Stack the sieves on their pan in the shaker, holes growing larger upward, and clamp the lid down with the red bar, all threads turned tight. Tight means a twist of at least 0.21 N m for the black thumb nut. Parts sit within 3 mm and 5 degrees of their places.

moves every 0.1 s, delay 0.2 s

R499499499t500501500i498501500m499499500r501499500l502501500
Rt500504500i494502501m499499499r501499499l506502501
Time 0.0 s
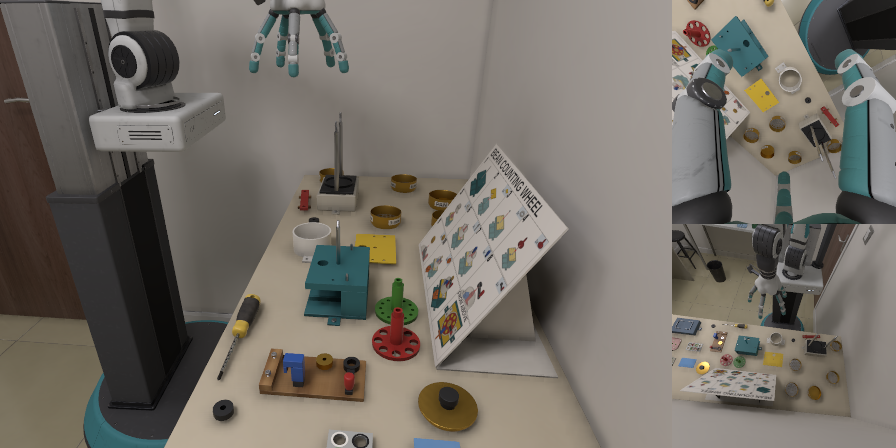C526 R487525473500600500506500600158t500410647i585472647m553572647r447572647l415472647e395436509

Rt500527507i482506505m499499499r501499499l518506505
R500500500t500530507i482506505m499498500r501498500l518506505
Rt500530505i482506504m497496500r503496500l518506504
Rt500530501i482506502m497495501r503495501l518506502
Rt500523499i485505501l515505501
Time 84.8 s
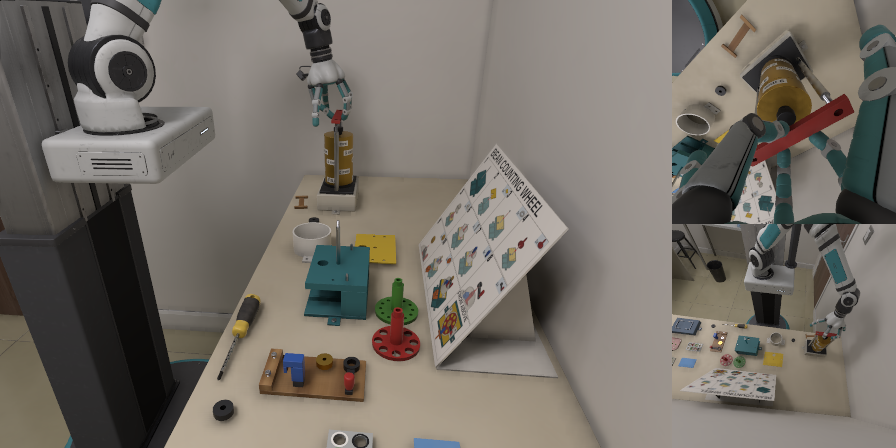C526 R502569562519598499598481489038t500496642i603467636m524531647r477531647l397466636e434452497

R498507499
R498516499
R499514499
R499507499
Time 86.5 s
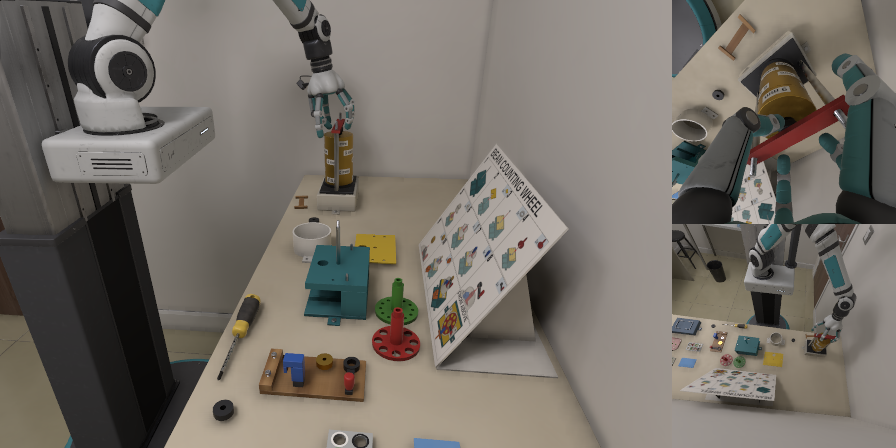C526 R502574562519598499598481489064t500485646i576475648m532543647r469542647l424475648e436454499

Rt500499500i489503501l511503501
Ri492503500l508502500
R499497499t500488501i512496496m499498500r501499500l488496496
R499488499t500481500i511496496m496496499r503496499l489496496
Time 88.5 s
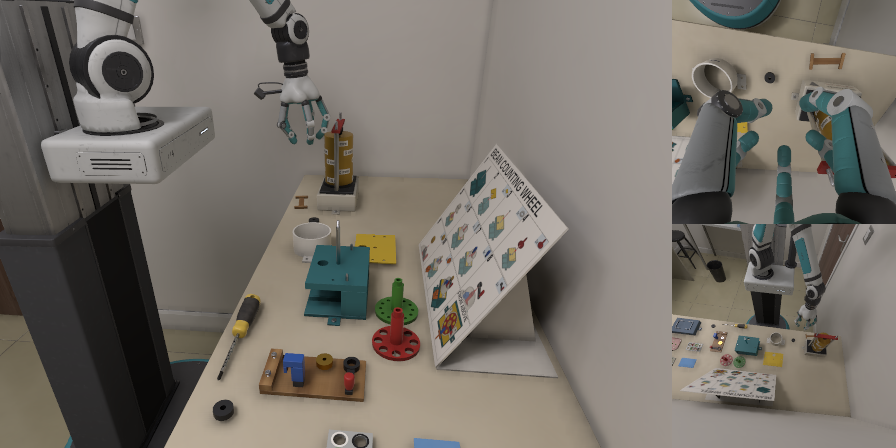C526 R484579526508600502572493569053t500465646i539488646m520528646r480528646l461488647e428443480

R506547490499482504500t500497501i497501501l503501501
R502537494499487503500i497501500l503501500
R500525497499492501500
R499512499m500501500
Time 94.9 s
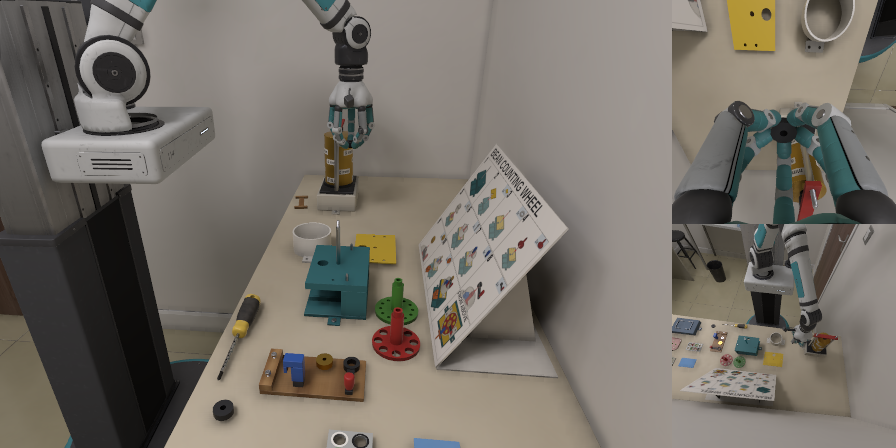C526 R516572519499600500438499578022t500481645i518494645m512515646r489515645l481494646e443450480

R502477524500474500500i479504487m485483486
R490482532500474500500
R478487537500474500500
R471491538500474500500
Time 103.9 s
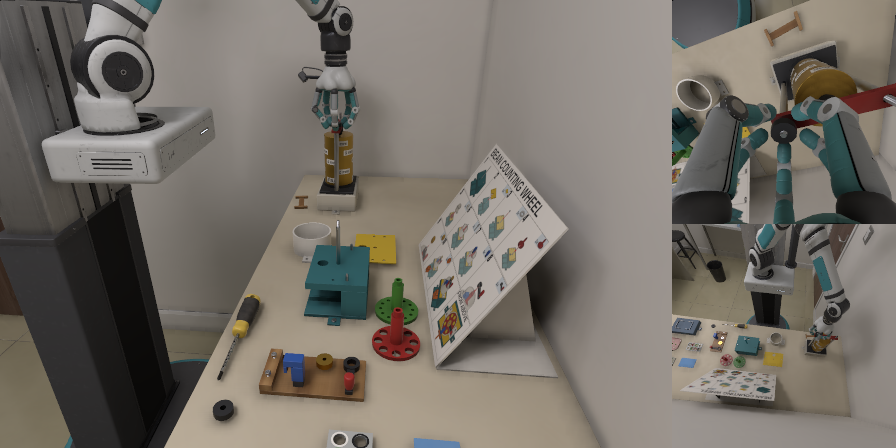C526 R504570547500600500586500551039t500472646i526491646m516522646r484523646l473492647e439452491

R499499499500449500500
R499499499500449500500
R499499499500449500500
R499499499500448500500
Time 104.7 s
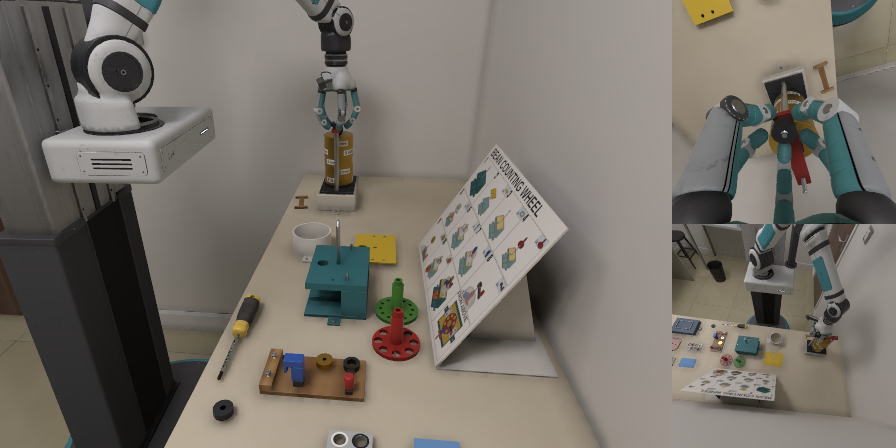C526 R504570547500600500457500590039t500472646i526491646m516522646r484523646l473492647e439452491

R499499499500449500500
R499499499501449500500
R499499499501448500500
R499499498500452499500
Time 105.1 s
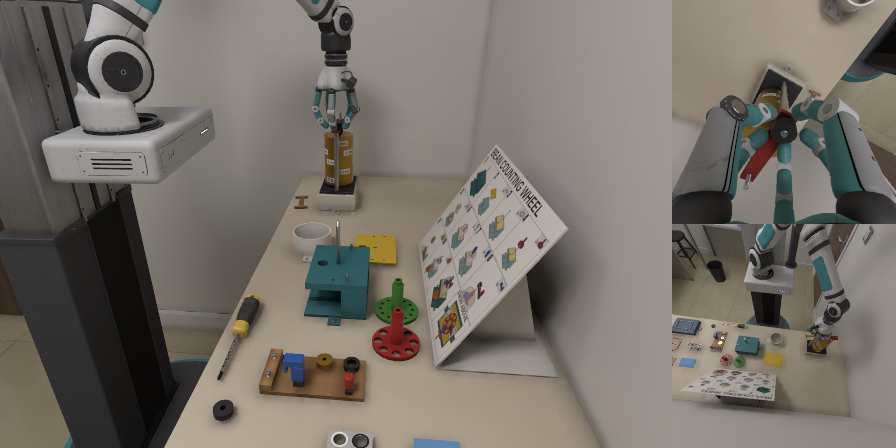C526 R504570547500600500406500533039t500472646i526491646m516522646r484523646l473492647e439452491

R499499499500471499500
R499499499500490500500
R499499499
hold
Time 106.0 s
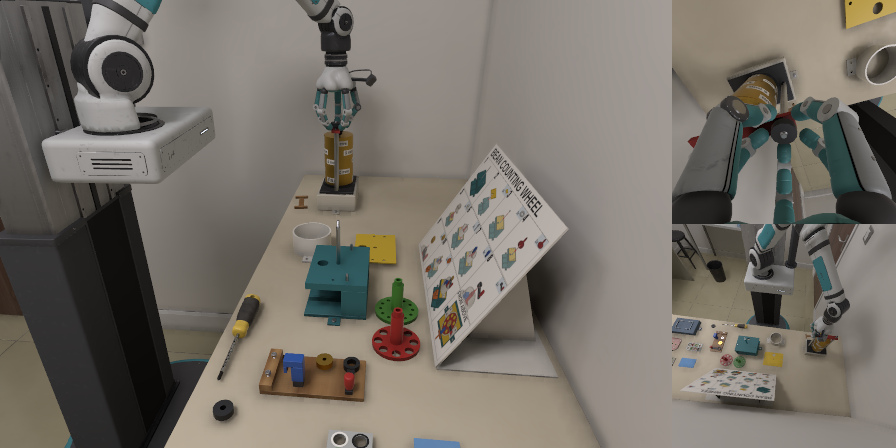C526 R504570546500600500402500478036t500475646i524492646m515521646r485521646l476493647e439452491

R499499499500503500500t500504500i496502500m497497500
R499499499500507500500t500504498i493502497m496494497r504494497l508503496
R499499499500524500500t500510495i484505491m490487491r510487491l517506490
R499499499500542500500t500508495i487504492m491489492r508489492l515504491
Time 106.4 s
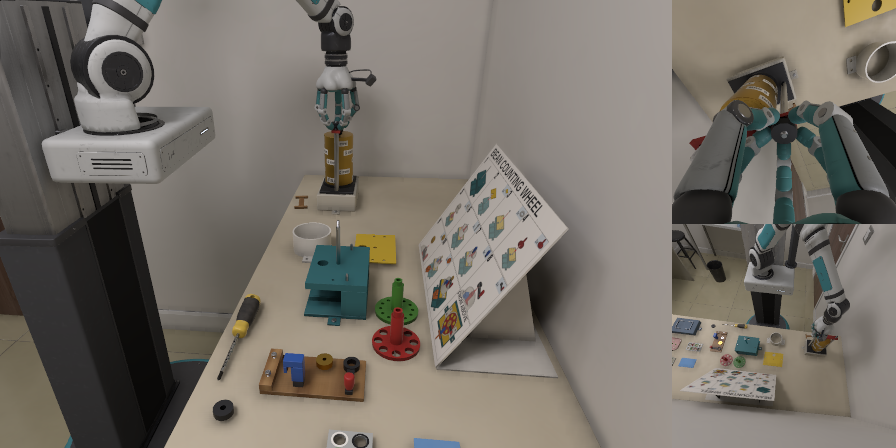C526 R504570547500600500402500483027t500479646i521493647m513517647r487517647l479494647e439452491

R499498499500550499500t500509495i486505491m490488491r508488492l517504490
R499498499500552499500t500512493i481507488m486485488r511484489l521505487
R499498499500552500500t500514492i479507487m485483486r512482487l524506485
R499498499501551500500t500515491i478508486m484482485r513481486l525507484
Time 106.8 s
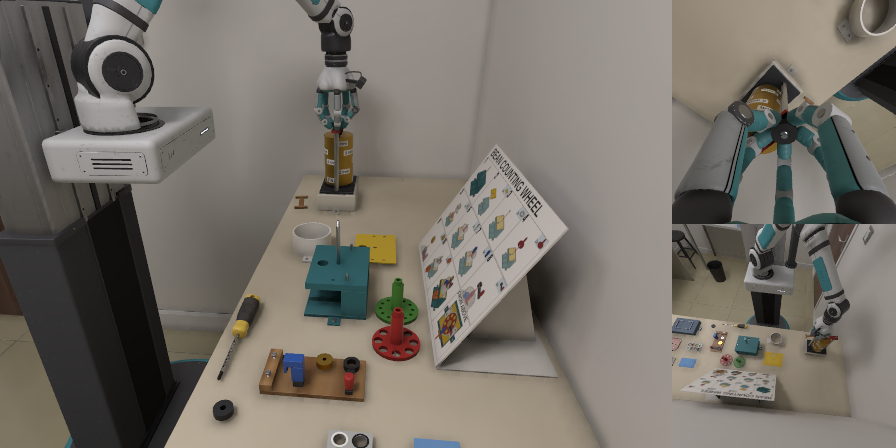C526 R504571547500600500410500544023t500481645i519494645m513515645r489516645l481494646e439452491

R499498499500551500500i478508485l525507483
R499498499500552500500i477508485
R499498499500552500500i477507485m483482484r513481485
R499497499500551500500t500515491l526507483
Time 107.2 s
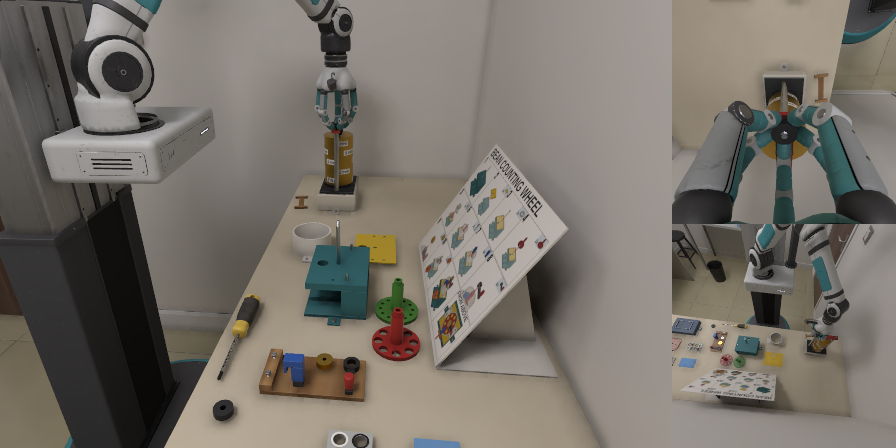C526 R504571547500600500468500595022t500481645i519494645m513515645r489515645l481494646e439452491

R499497499500551500500m483481484r514480485
R499498499500552500500i476508484l526507482
R499498499500552500500
R499497499500551500500
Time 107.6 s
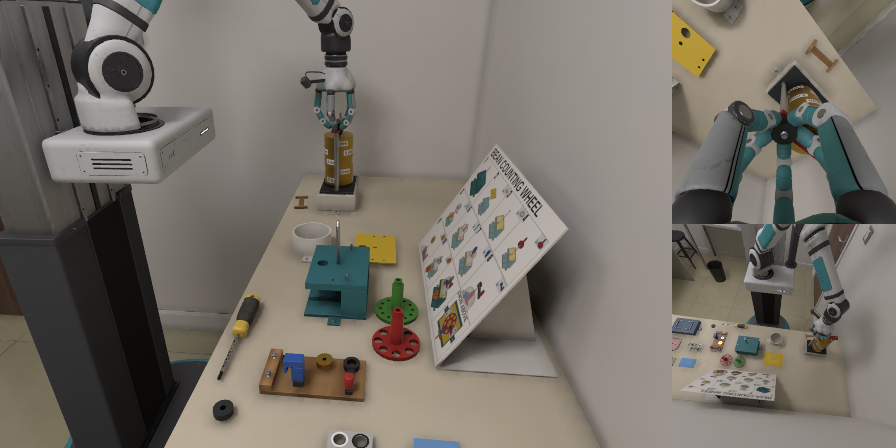C526 R504571546500600500545500589022t500481645i519494645m512515645r489515645l481494646e439452491

R499497499500551500500
R499498499500552499500
R499498499500552499500
R499497499501551500500t500516490i476507484m482482484r514481485l526508482
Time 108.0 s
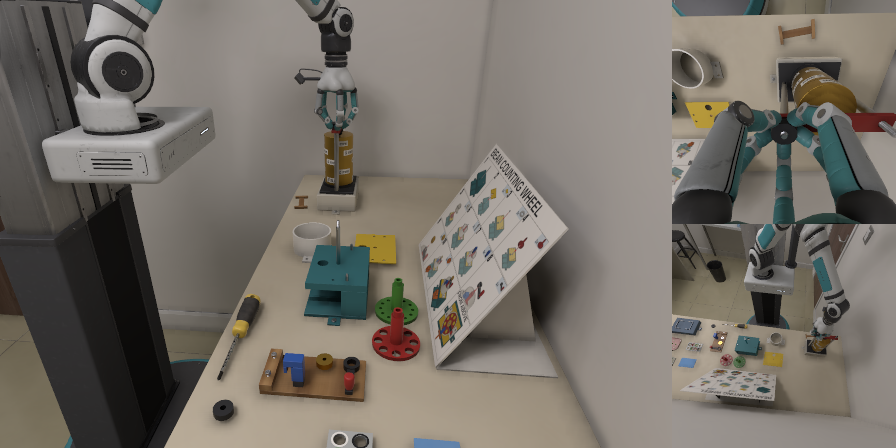C526 R504571546500600500595500531022t500481645i519494645m512515645r489515645l481494646e439452491

R499498499501551500500
R499498499500552500500
R499497499500552500500
R499498499500551500500i475507483m481481483r514480484l527508481
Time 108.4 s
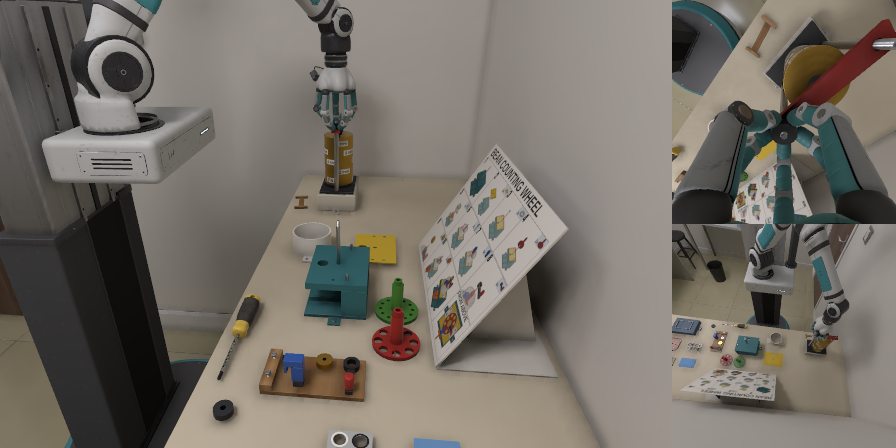C526 R504571546500600500589500454022t500481645i519494645m512515645r489515645l481494646e439452491

R499498499500551500500
R499497499500552500500
R499498499500552499500
R499498499500551499500
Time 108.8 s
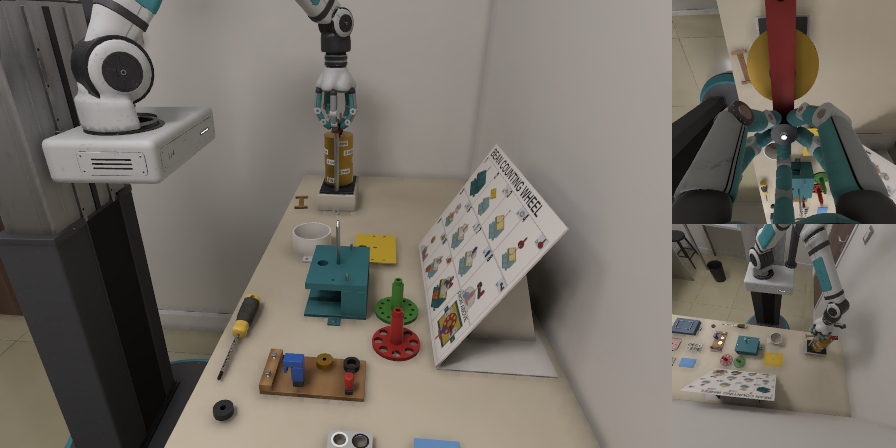C526 R504571547500600500529500404022t500481644i519494645m512515645r489515645l481494646e439452491

R499497499500551500500
R499498499500548500500t500517490r515480484l528508481
R499498499500530500500
hold
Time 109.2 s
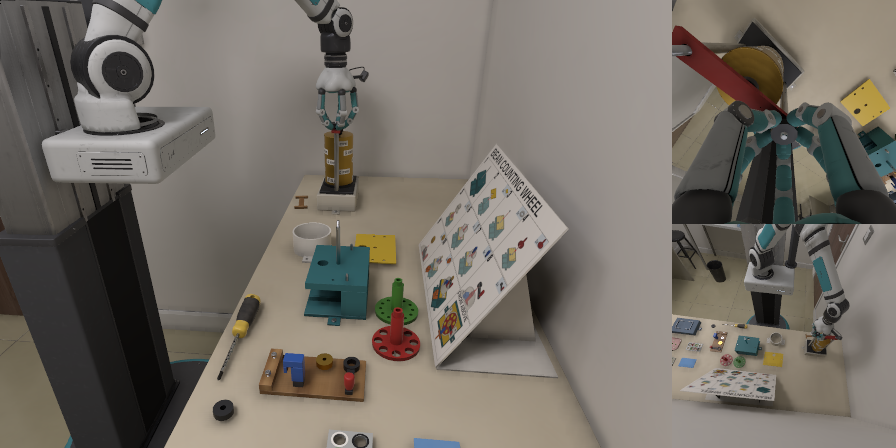C526 R504571547500600500453500412022t500481644i518494645m512515645r489515645l481494646e439452491

hold
hold
hold
hold
R499497499
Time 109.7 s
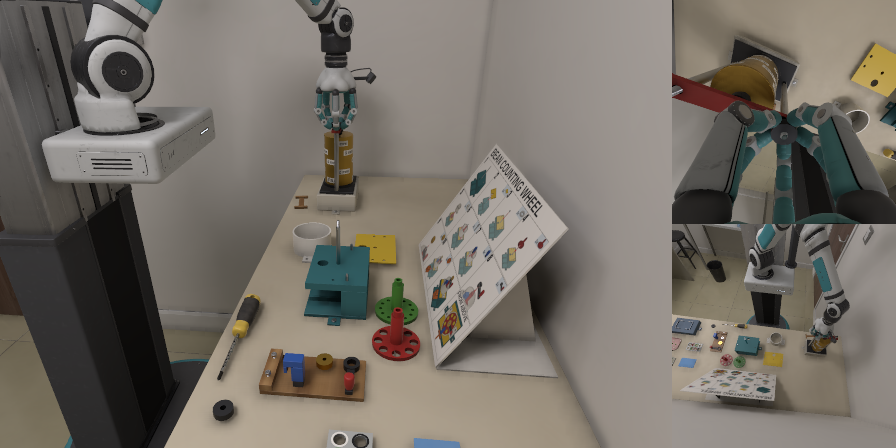C526 R504571547500600500439500421022t500481645i519494645m512515645r489515645l481494646e439452491

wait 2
Rt500508496i487503493m490490493r508489493l515505492
Rt500499500i499500500m500499500r500499500l501500500
Ri501500500m500501500r500501500l499500500
hold
R499498499500499500500t500500499i500500499m500500499r500500499l500500499
Rt500499499i500500499m500500499r500500499l500500499
R498498499500497500500t500496499i504499499m502503499r498503499l497498499
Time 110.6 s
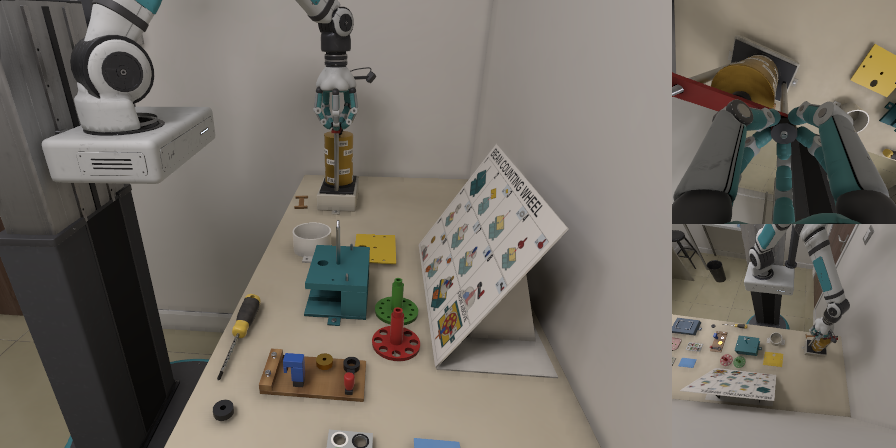C526 R504571547500600500439500421026t500479645i521494646m513517646r487517646l479493647e439452491

R498497499500493499500t500496500m502504499r498503499l496498499
R499498499500476500500t500498501i503499500m502503500l497499500
R499499499500458500500t500498501i502499501m502503501r498503501l496499501
R499500499500450500500t500497502i502499502
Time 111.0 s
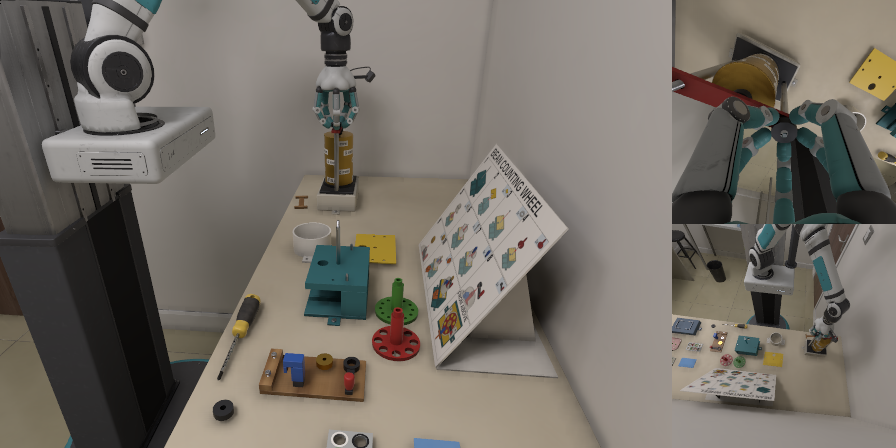C526 R504570547500600500455500411033t500475645i524493645m515520645r486520644l476492645e439451491

R498499499500449500500i502499502m501502502r498503502
R499499499500449500500t500497501i502499501m501502501
R499499499501449500500
R499499499500449500500
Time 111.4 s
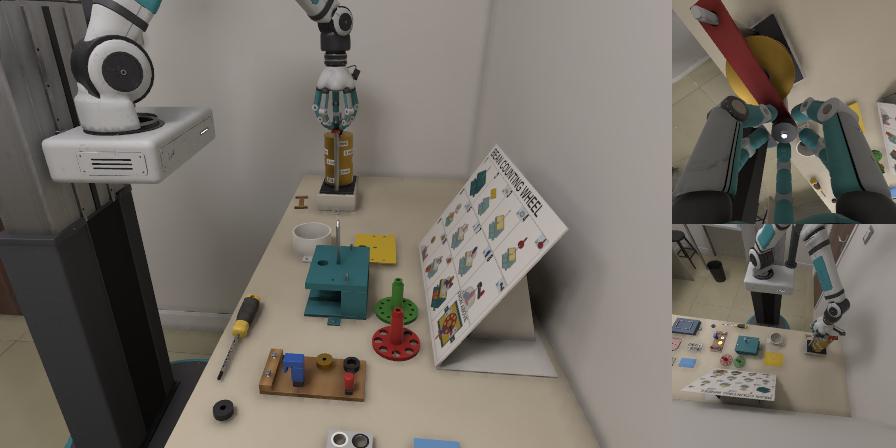C526 R504570547500600500521500402039t500473646i526492646m517522646r484522646l474491646e439451491

R499499499500449500500l499500500
R499499499500448500500
R499499499500448500500
R499498499500449500500
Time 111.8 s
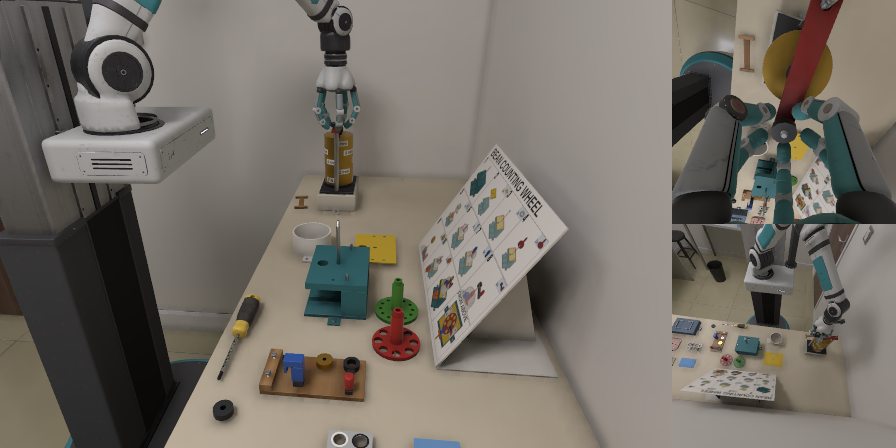C526 R504570547500600500584500446041t500472646i527491646m517523647r483523646l473491646e439451491

R499498499500449500500
R499499499500449500500
R499499499500449500500
R499499499500449500500
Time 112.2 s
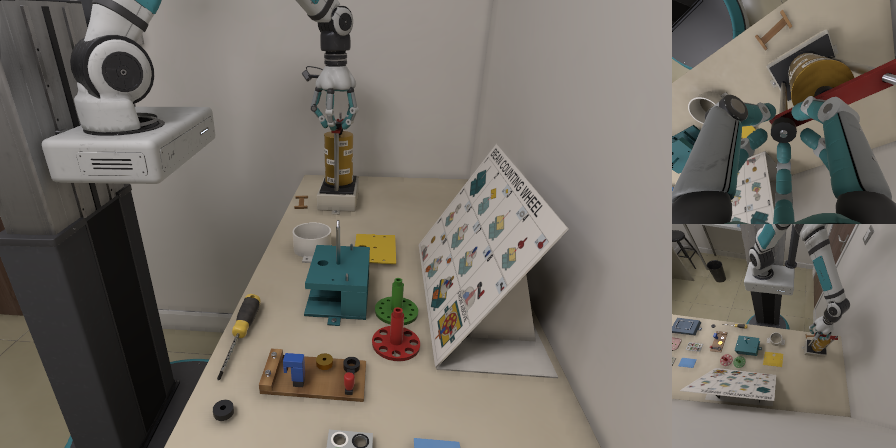C526 R504570547500600500595500531041t500472646i527491646m517523647r483523646l473491646e439451491

R499499499500449500500
R499499499500449500500
R499499499500449500500
R498499499500449500500
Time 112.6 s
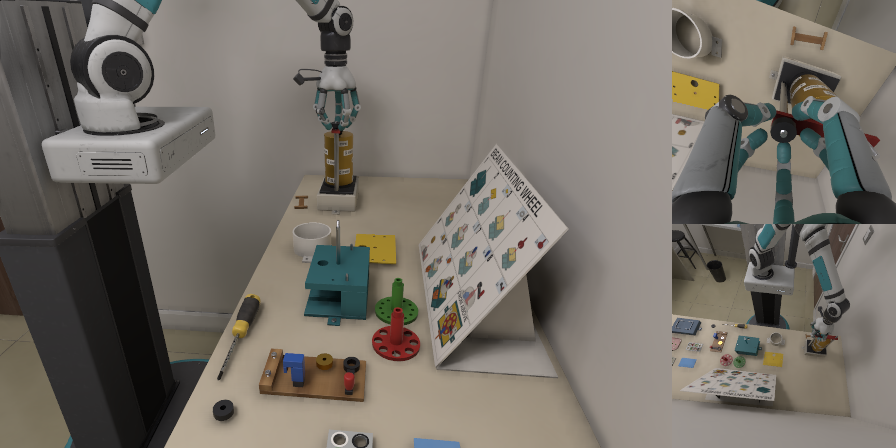C526 R504570547500600500553500585041t500472646i527491646m517523647r483523646l473491646e439452491

R498499499500448500500
R499498499500448500500
R499498499500449500500
R499499499500449500500
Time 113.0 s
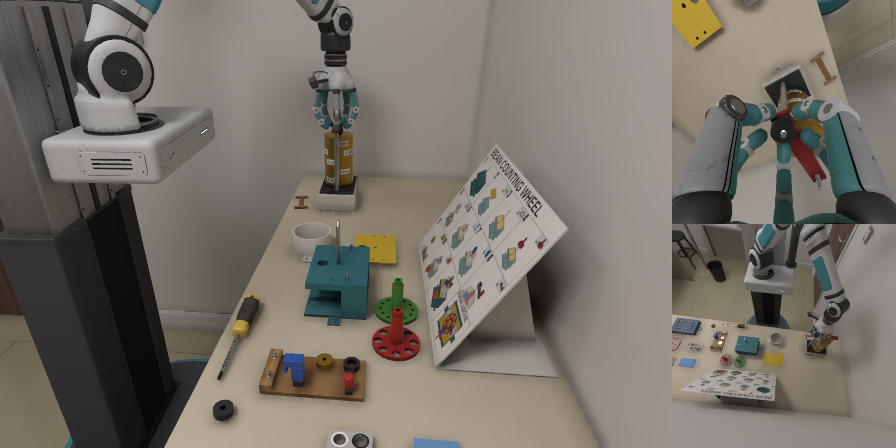C526 R503570547500600500477500597041t500472646i527491646m517523647r483523646l473491646e439452491

R499499499500449500500
R499499499501449500500
R499499499501449500500
R499499499500449499500
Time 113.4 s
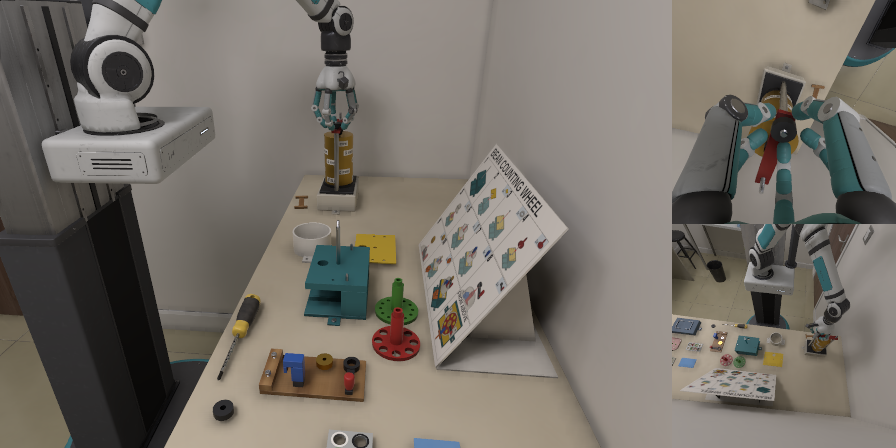C526 R504570547500600500415500552041t500472646i527491646m517523647r483523646l473491646e439452491

R499499499500452499500
R498499499500470500500
hold
hold
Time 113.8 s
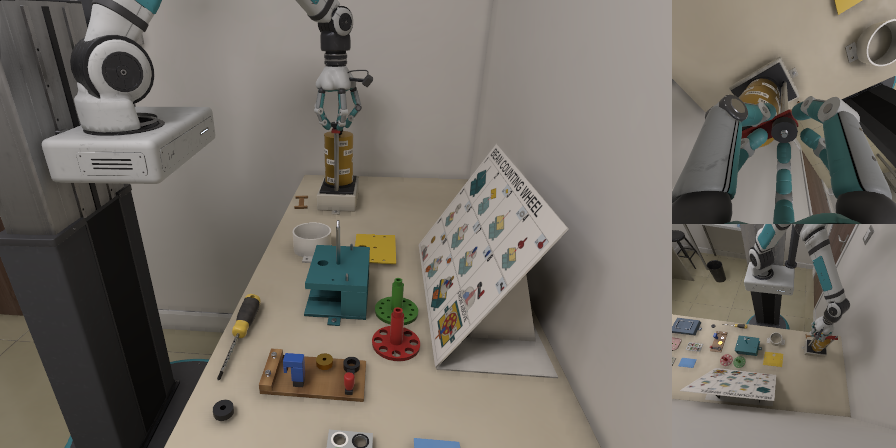C526 R504570547500600500401500483041t500472646i527491646m517523647r483523646l473491646e439451491

hold
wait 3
R499500499
hold
R499499499
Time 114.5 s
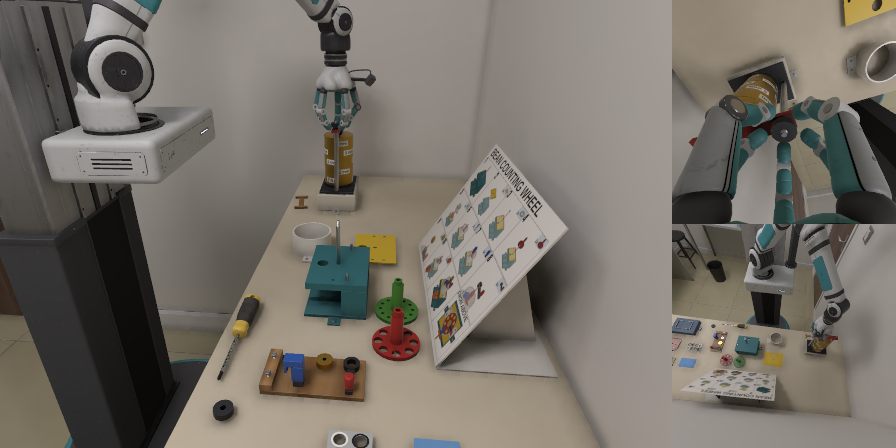C526 R503570547500600500402500480041t500472646i527491646m517523647r483523646l473491646e439452491

hold
Rt500501500i499500500m499499500r501499500l501500500
Rt500504500i495501500m497496500r503496500l504501500
hold
R499499499500501500500t500504500i495502500m497496500r503496500l504502500
R499499499500502500500t500504500i495502500m497496500r503496500l505502500
